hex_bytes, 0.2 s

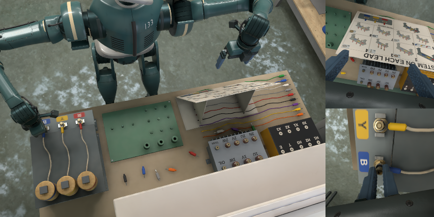R -387 1067 337, -2 100 9, 50 9 -86, 12. L 366 806 543, 0 100 0, 97 0 25, 110. Base. Camera 1987, 11 92 38, 99 -11 0

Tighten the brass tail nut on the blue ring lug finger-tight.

8067FA8037FA7FBD20F53800800800800800800000800800800
